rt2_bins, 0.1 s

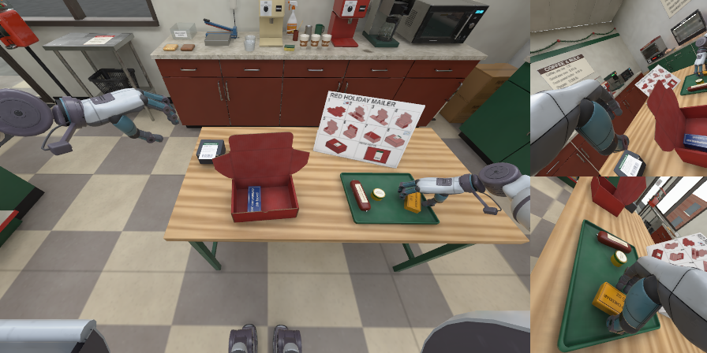R 547 -635 34, 12 -7 -99, 48 88 0, 64, tips 22 16 153, 30 100 154, 6 101 154. L 575 292 381, 36 -35 -86, -60 62 -50, 46, tips 22 -25 153, 30 -91 154, 6 -92 154. Base. Head 0 52. Camera 138 0 714, 62 0 -79, 0 -100 0

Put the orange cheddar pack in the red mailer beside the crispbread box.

0 128 128 127 128 128 128 118 128 128 128 128 129 128 128 127 128 128 128 128 128 128 128 154 128 128 128 128 128 128 128 128 128 128 128 128 128 128
